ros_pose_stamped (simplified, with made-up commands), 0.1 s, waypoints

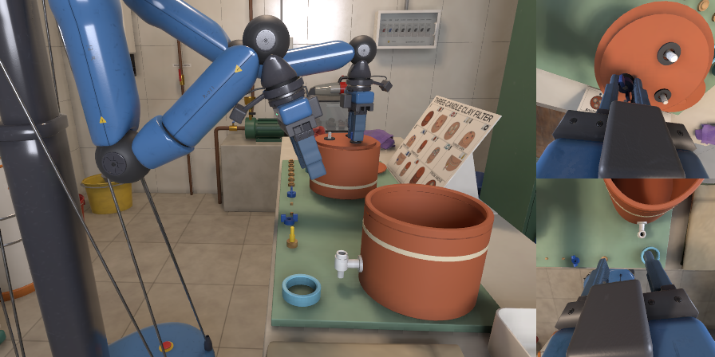R 426 -301 1027, 34 -7 -94, -9 -100 4, 62. L 671 34 995, 0 0 -100, 4 100 0, 25. Base. Camera 216 -897 1223, 20 92 -33, 98 -22 -1
right_pose: {position: {x: 0.4255, y: -0.3014, z: 1.0275}, orientation: {x: 0.983, y: -0.041, z: 0.176, w: 0.026}}
right_gripper: {position: 0.0617}
left_pose: {position: {x: 0.6707, y: 0.0337, z: 0.9951}, orientation: {x: -0.022, y: -1.000, z: 0.000, w: 0.001}}
left_gripper: {position: 0.0251}
base: {forward: 0.0000, left: 0.0000, turn_left: 0.000}

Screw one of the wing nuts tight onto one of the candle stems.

right_pose: {position: {x: 0.4257, y: -0.3015, z: 1.0277}, orientation: {x: 0.983, y: -0.041, z: 0.176, w: 0.027}}
left_pose: {position: {x: 0.6708, y: 0.0335, z: 0.9953}, orientation: {x: -0.043, y: -0.999, z: 0.000, w: 0.001}}
left_gripper: {position: 0.0461}
base: {forward: -0.0001, left: 0.0002, turn_left: 0.000}
